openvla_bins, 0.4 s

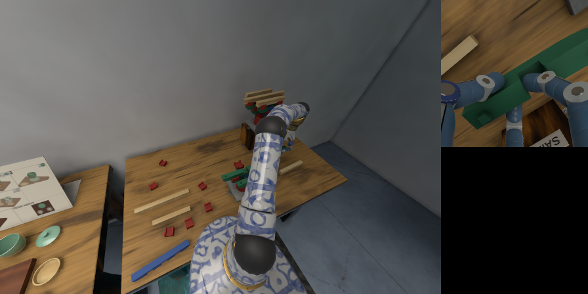R 333 14 851, -16 75 65, -76 -51 39, 23, tips 0 -21 146, 15 9 145, -18 10 146. Base. Head -24 45. Camera 802, 0 -71 -70

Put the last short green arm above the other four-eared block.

43 133 99 128 125 126 15 128 128 128 128 128 128 128 128 128 128 128 128 128 128
